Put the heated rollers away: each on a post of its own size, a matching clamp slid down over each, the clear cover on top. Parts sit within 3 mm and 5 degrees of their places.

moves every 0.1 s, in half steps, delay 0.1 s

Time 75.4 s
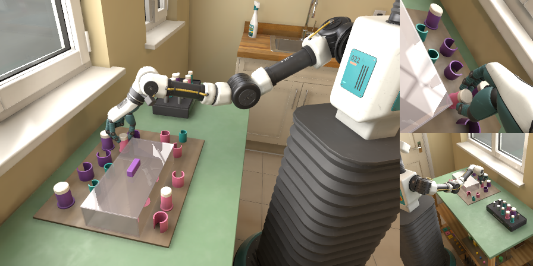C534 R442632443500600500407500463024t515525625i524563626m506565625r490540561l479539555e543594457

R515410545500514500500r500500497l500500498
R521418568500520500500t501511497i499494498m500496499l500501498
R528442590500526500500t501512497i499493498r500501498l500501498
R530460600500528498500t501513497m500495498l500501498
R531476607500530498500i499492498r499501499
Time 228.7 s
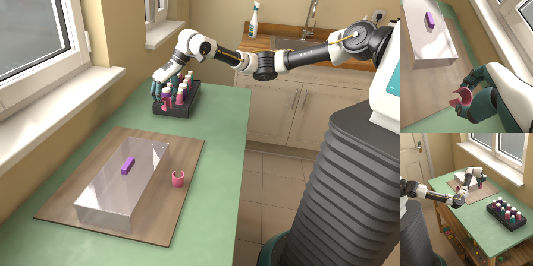C534 R478612478500600500414500448031t515522624i524568625m506568625r490542556l478542551e573588513

B472474485
B475476486
B479480489
B484484491
B489489494
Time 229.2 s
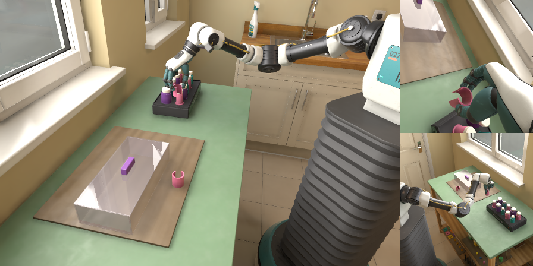C534 R486612505499600499412499453031t515522624i524568625m506568625r490542556l478542551e582588534

B494495497
hold
hold
hold
hold
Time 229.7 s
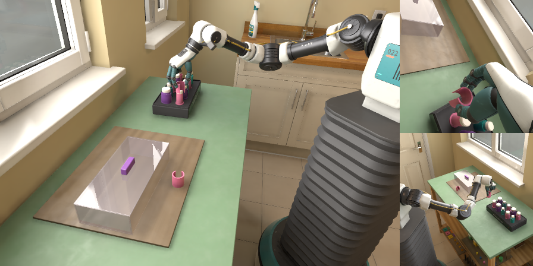C534 R487612508500600500411500453031t515522624i524568625m506568625r490542556l478542551e583588536

hold
hold
hold
hold
hold
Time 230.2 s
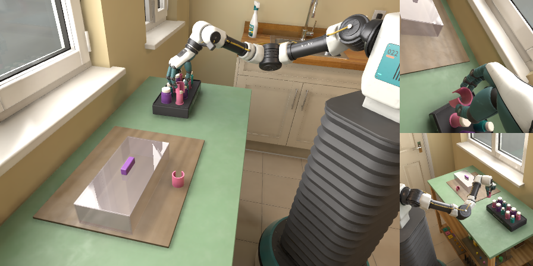C534 R487612509500600500411500453031t515522624i524568625m506568625r490542556l478542551e583588536

hold
R503496507500496500500
R501498518500490500500
R498500536500482500500
R498502548500476500500
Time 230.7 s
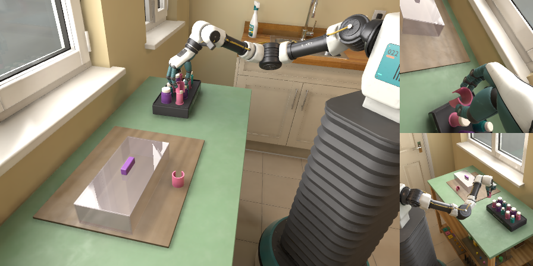C534 R487612511500600500414500449031t515522624i524568625m506568625r490542556l478542551e582586537

R499502553500474500500
R500502549500476500500
R500500535500482500500
R501498520500488500500
R503502509
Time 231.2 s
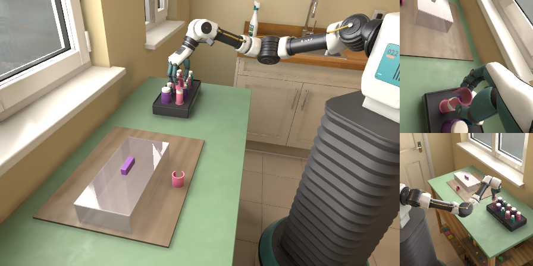C534 R485613522500600500425500434031t515522624i524568625m506568625r490542556l478542551e580581538

R504508503
R504516499
R502520498
R502524498
R504530499
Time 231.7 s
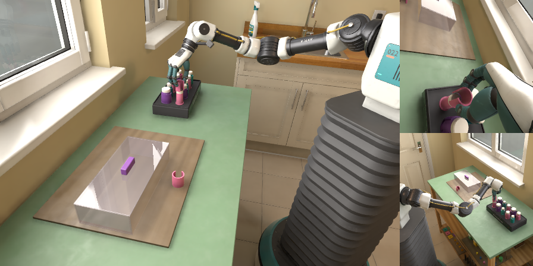C534 R485618523500600500426500433031t515522624i524568625m506568625r490542556l478542551e580583537

R504536499500500502500
R504538499
R502536498
R504536499
R504528499
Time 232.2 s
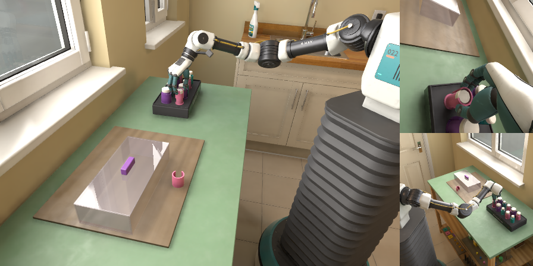C534 R485629523500600499426499433031t515522624i524568625m506568625r490542556l478542551e581587536

R504516499
R502506498
hold
hold
hold
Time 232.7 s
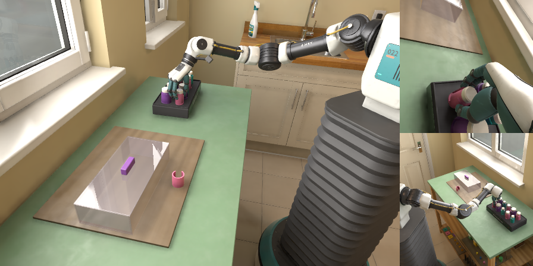C534 R485632523500600499426499433031t515522624i524568625m506568625r490542556l478542551e582588535

R504494499500498500500t500507499i500497499m500497499
R504494499500496500500t500501500i500499500m500499500
R504492499500498500500t500498500i500502500m500502500
R504488499500502500500t500496500i500504500m500504500
R504478499t500490500i500512500m500512500r500499502l500499501
R502462498t500492500r500497503l500498504
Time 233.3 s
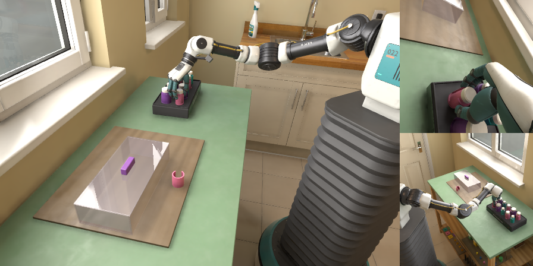C534 R485630523500600499427499432038t515518625i524571626m506571625r490542556l478542551e581587536

R504438488t500496500i500507500r500499506l500499503
R505420472500502500500r500500504l501499506
R508432442t500501500r500499503
R509458412500504500500t500501500r500500502
R510486390500504500500r500500502
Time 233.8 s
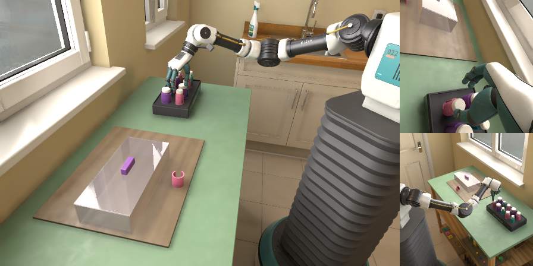C534 R486616515500600499426499433053t515513625i524580626m506581626r490540563l479539558e580586535

R510502382500506500500r500500502l500500501
R510510378500506500500r500500502
R510510378r500500502
R510510378500504500500
R510508380502506500500
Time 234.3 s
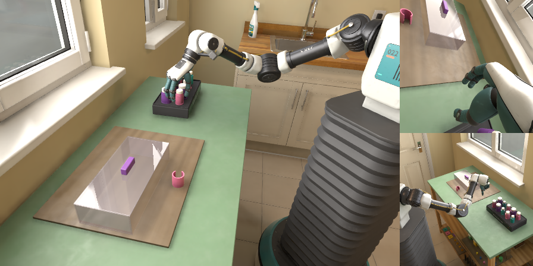C534 R488618482500600499422500437053t515513625i524580626m506581626r490540566l479539559e578599515

R512508380500506500500
R512508378500504500500
R512510380500504500500
R510510380502506500500
R510508380502506500500
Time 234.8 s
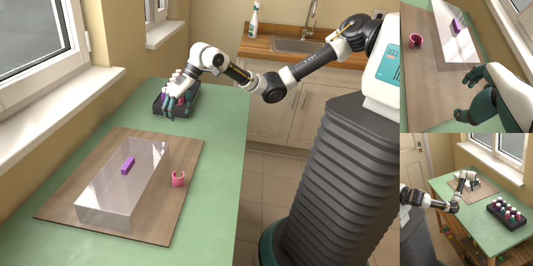C534 R490621455500600500420500440053t515513625i524580626m506581626r490540566l479539559e578606485

R510508380500504500500
R512510380500504502500
R512510382500506502500
R512518382
R511526388500504500500
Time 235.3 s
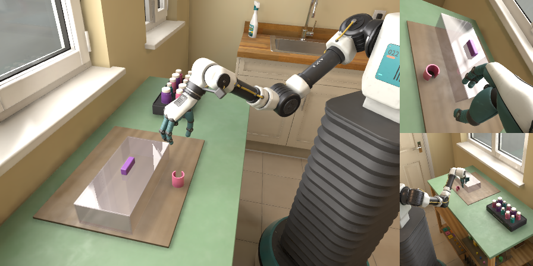C534 R492624424500600500417500444053t515513625i524580626m506581626r490540566l479539559e582602460

R510542406500504500500
R507552432
R506548464500502502500
R504532487
R502514498
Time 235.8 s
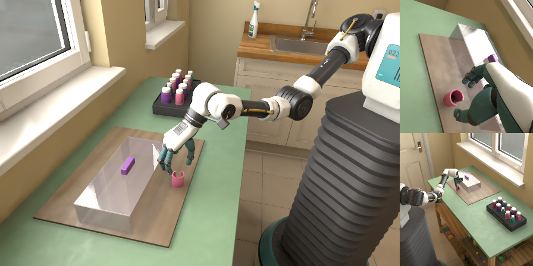C534 R493636406500600500416500446052t515513625i524580626m506581626r490540566l479539559e585599451

hold
hold
hold
R502510500t500505500i500495500m500494500
R502524500
R502528500t500505500i500495500m500494500
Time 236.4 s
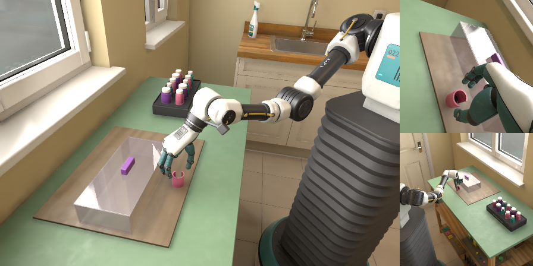C534 R493639406500600500416500446048t515515625i524578626m506578626r490540566l479539559e585600451

R502520500t500504500i500494500m500494500
R502510500t500504500i500494500m500494500
Rt500504500i500494500m500494500
Rt500505500i500494500m500494500
Rt500500499i500494500m500499500
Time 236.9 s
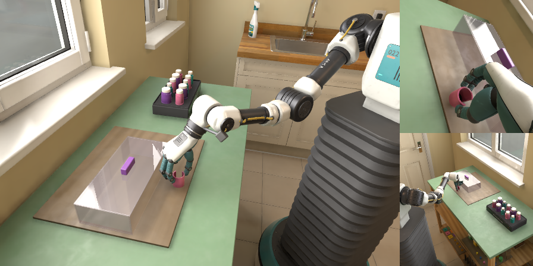C534 R493643406500600500416500446034t515520625i524570626m506569626r490540566l479539559e585600451

Rt500504499i499498499m500498499
Rt501510498i499497499m500497498r500501498l500500499
Rt501513498m500495498r500500497l500500497
R504494501t501510499m500496499r500500497l501500497
R504482501i499496499r500500497
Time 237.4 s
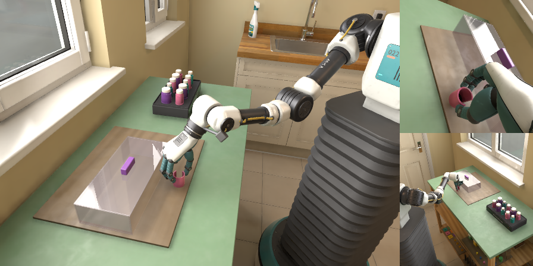C534 R493643406500600500416500446032t515522624i524569626m506568625r490540564l479540557e586600451

R502466502i499495499r500500497l501501498
R500438510500504500500r500500497l500500498
R500418526502506500500m500495498r500500497l500500498
R496412550502510500500r500500497l500500498
R494418570500516500500t500511498i500494498l500501498
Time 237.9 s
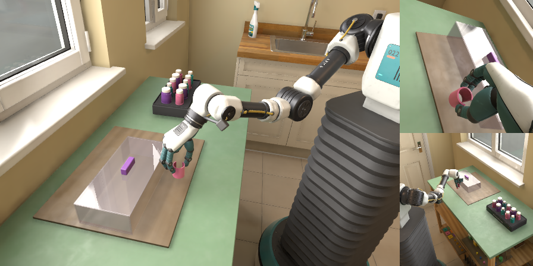C534 R492630410500600500414500449032t515521625i524569626m506568625r490540559l479540554e584600453

R493434588500520500500t500512497m500495498r500501498l500501498
R491450600500522498500l500501498
R488466608500524498500
R489476612500524500500t501511498r499501499l500501499
R491484612502524500500
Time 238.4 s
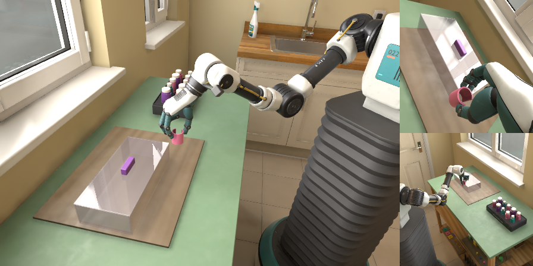C534 R489618434500600500406500466032t515522624i524568625m506568625r491541557l478541551e580603467

R489486612502524500500
R489488612500526500500r500502499
R489490612500526500500
R489490612500524500500
R489488612500524498500
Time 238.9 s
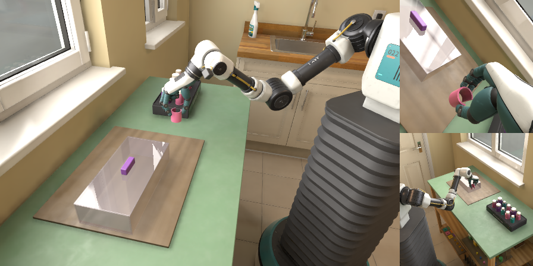C534 R486615464500600500401500487032t515522624i524568625m506568625r490543556l478542551e578605487

R489488612500524500500
R489488612502526500500
R489490612502526500500
R490490610500524500500t502512498
R490488610500524500500
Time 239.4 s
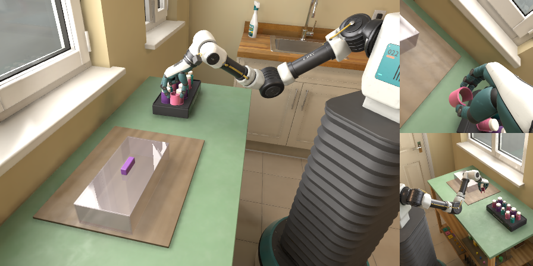C534 R483614493500600500400500509032t515522624i524568625m506568625r490543556l478542551e577601507

R489488612502526500500
R491488614502526500500
R491488612500524502500
R489488612500524502500
R489492614500526500500
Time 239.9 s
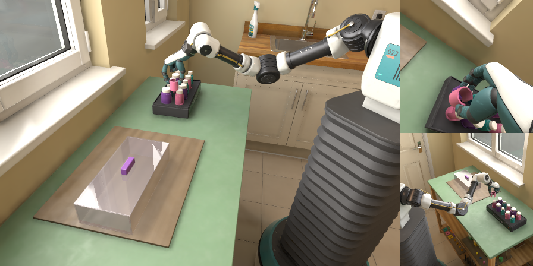C534 R479612521500600500405500531032t515522624i524569625m506568625r490543556l478542551e577593523

R489492612502526500500
R490494608502524500500
R492498596502522502500
R495502580500518502500
R499506555502512500500
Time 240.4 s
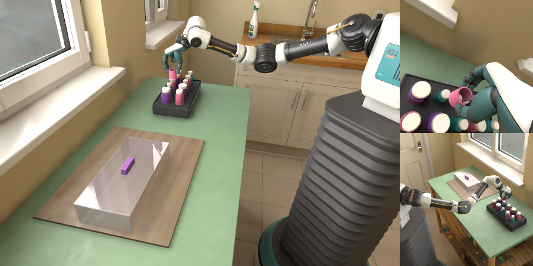C534 R476612549500600500413500550032t515522624i524569625m506568625r490543556l478542551e575585527

R501506531502508500500
R502506511
hold
hold
hold
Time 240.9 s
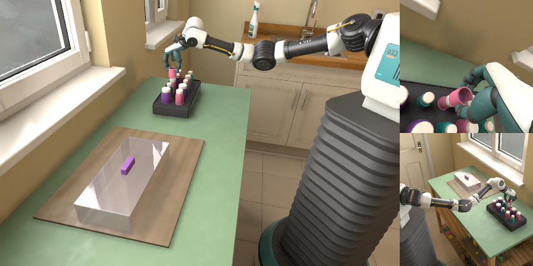C534 R475614555500600500416500554032t515522624i524569625m506568625r490543556l478542551e574584527

R504502499
R504508499
R504516499
R504518499
R504524499
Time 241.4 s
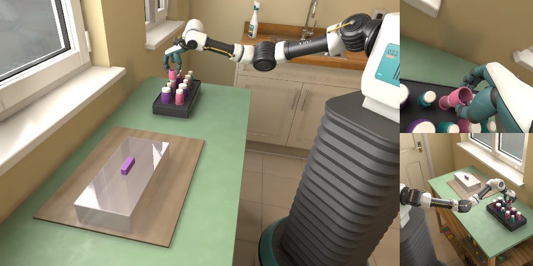C534 R475617555500600500416500554032t515522624i524569625m506568625r490543556l478542551e574585527

R504528499
R504534499
R504538499
R504540499
R504536499
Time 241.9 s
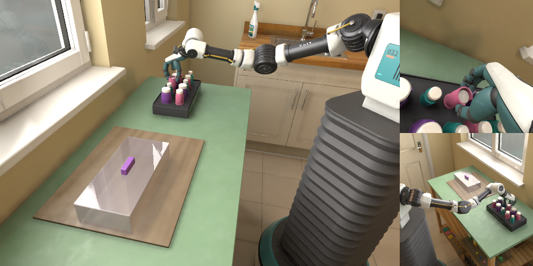C534 R475627555500600500416500554032t515522624i524569625m506568625r490543556l478542551e575588525

R504524499
R504516499
R504506499
hold
hold
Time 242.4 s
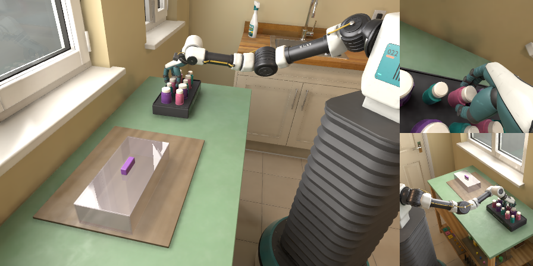C534 R475632555500600500416500554032t515522624i524569625m506568625r490543556l478542551e575589524

hold
R504494499500498500500t500506499i499497499m500498499
R504494499500496500500t500501500i500499500m500499500
R504492499500498500500t500498500i500502500m500502500
R504488499500502500500t500496500i500504500m500504500
R504476499t500495500i500507500m500508500r500499502l500499501
R505462497500502502500r500496503l501497503
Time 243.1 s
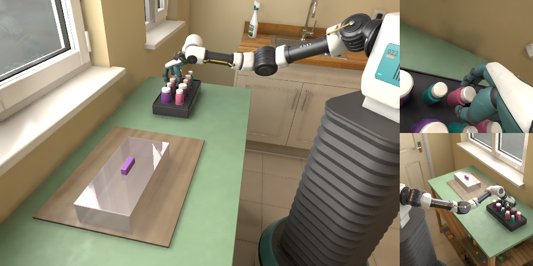C534 R475630555501600500416500554040t515518624i524573625m506573625r490543556l478542551e575589524

R504438488t500499500r500499505l500499504
R504420474i499501500m500501500r500499503l500499503
R501430443r500501505l500501504
R500456415l501499504
R496482390r500501503l501499504
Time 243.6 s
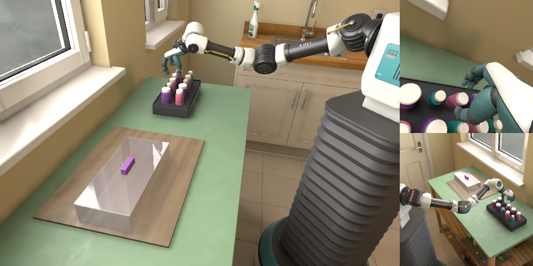C534 R475616544500600500416500554045t515517624i523576625m506577625r490541563l478540557e574588523

R495496384r500500502
R496506378
R497506382r500499501
R497508382500502500500r500499501
R497508384
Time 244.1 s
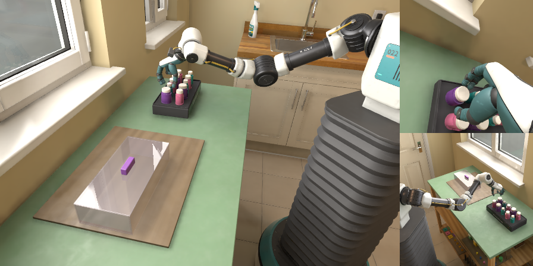C534 R473617515500600500416499555045t515517624i523576625m506577625r490541566l479539559e571595504

R498510392
R499508411
R498508437
R500506462
R503504484
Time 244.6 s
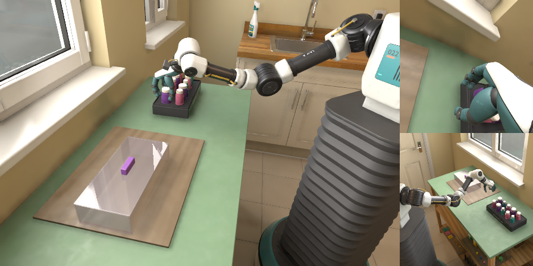C534 R472620494500600500416500555045t515517624i523576625m506577625r490540566l479539559e570595489

hold
hold
hold
hold
B502501504
B507502516
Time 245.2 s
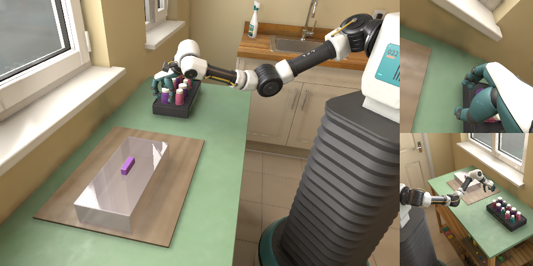C534 R472621494500600500416500555045t515517624i523576625m506577625r490540566l479539559e570596488

B515505533
B522508548
B527510559
B529512565
R503496496500500500500 B530512566
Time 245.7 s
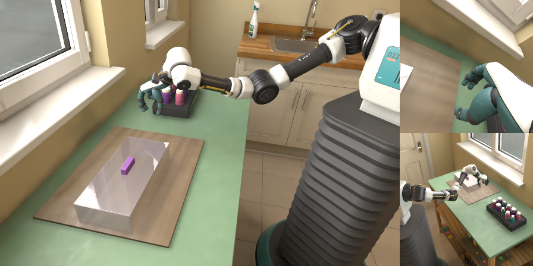C534 R461621454500600500409500541045t515517624i523576625m506577625r490540566l479539559e557595460

B528511563
B523509553
B517507540
B511504524
hold
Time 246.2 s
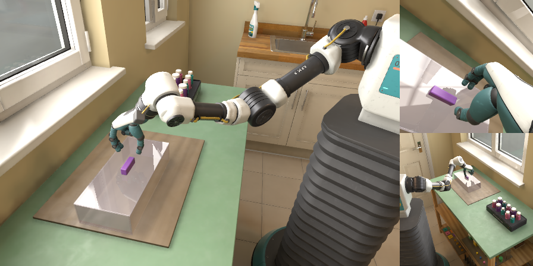C534 R456621403500600500403500522045t515517624i523576625m506577625r490540566l479539559e550596432

hold
hold
R502496498
hold
hold
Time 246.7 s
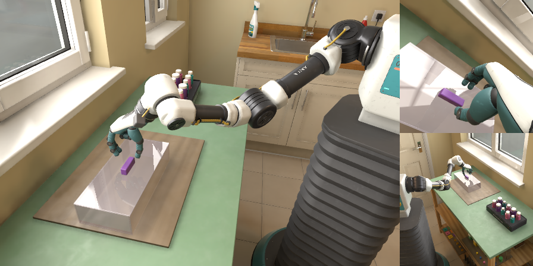C534 R456620403500600500402500522045t515517624i523576625m506577625r490540566l479539559e550595431

hold
hold
hold
R505504495t500505500i500495500m500495500
R506512489500498500500
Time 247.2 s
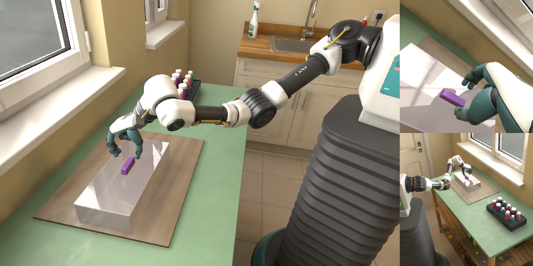C534 R456621402500600500402500522045t515517624i523576625m506577625r490540566l479539559e550596431

Rt500505500m500495500
R505500497t500502500i500499500m500499500
R504496501t500506499i500497500m500497499r500500499l500500499
Rt500501500i500499500m500499500r499500500l500501500
Rt500505499i500497499m500497499r500500499l500500499
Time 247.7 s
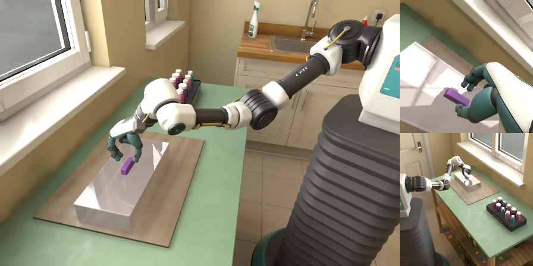C534 R457623401500600500402500521031t515524624i523570625m506570625r490540565l479539559e551596431

R504504501t500503500i500496500m500496500r500500501l500500501
R504518499
R505530497t500502501i500497501m500497501
R502528498t500503500i500496500m500496500
R504518501t500503500i500495500m500496500
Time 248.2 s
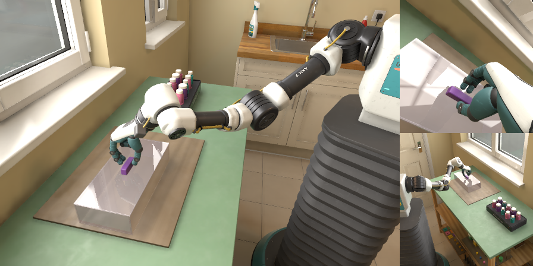C534 R457627400500600500402500521023t516528624i523566626m506566625r490540566l478539560e552597431

R504506501t499504500i500495500m500495500
Ri500497500m500496500
Rt500504500i500501500m500501500
Rt500504499i500497499m500498499
Rt501514495i499491497m500492497r500500497l501500498
Rt503523491i498485495m500487494l501500497
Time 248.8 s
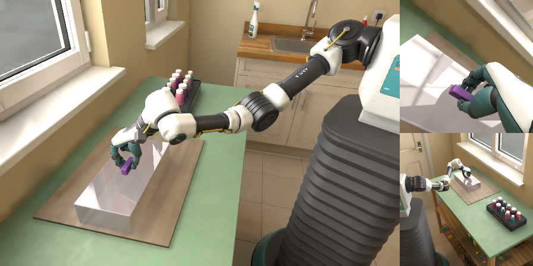C534 R457630400500600500402500521014t515533624i524561625m506561625r490540565l479539559e552598431

Rt503526490i497485495m499486494r500500497
R502488502t503526490i497485495r500500497l501500497
R503476505500498500500r500500497
R501454518500494500500t503526489r500500497l501500498
R498432538500486500500r500500497l500500498
R494418558500478500500
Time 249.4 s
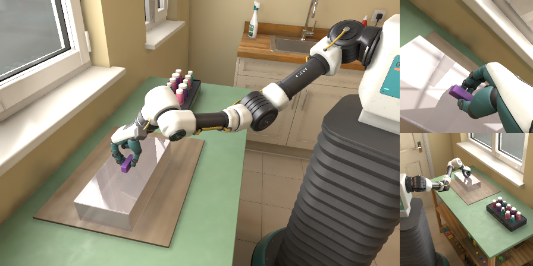C534 R457625403500600500402500518012t515533624i523561626m505560625r490540560l479539555e550597435

R494416574500472502500r500501497l500500498
R492418584500468500500
R493424590500466500500
R492428584500468500500r499501499l500501499
R494436574500472500500
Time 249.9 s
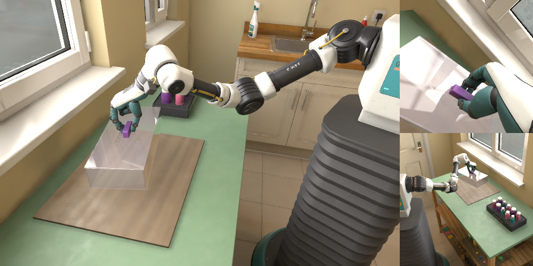C534 R454606423500600500400500492012t515533624i523561626m505560625r490541557l479539552e543592459

R497450556500480500500
R500466538500486500500r500501499l500501499
R503478521498492500500
hold
R504492503500500500500
